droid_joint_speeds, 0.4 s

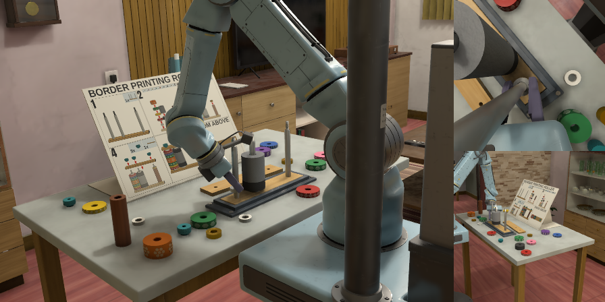R joints -10 37 7 127 -52 58 -27, 390 11 52, -29 -50 -82, -87 49 0, 26. Torso joints 498. Base. Camera -436 779 489, 71 -64 -30, -68 -73 -5

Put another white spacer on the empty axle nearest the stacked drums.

[-0.02, 0.09, -0.02, 0.00, -0.02, -0.09, 0.09, 0.67, 0.000, 0.000, 0.000, 0.000]
